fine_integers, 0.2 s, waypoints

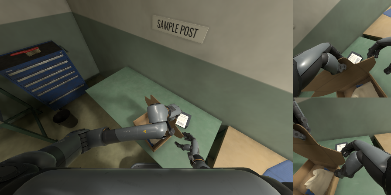R 292 -211 202, 55 51 -67, 64 -77 -6, 60, tips 17 8 124, 27 85 125, 6 85 125, -16 85 121. L 384 -155 308, 9 -11 -99, -59 80 -14, 0, tips 17 -37 123, 24 -52 124, 6 -52 123, -13 -51 121. Base. Head 0 52. Camera 125 0 836, 61 0 -79, 0 -100 0
29208,-21138,20247,-24612,-8472,-10647,5981,1660,844,12351,2701,8480,12496,560,8469,12477,-1601,8519,12119,38413,-15533,30830,-9614,29333,-2037,0,1663,-3745,12274,2388,-5158,12437,560,-5228,12317,-1296,-5146,12107,0,0,0,6,9085

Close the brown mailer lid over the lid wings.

28913,-20747,20237,-24612,-8476,-10645,5973,1671,854,12354,2703,8468,12498,560,8486,12480,-1598,8474,12120,38405,-15504,30865,-9633,29325,-2033,0,1879,-5514,11588,2292,-3991,11935,560,-4991,12147,-1301,-4808,11954,3,-1,-2,12,9087
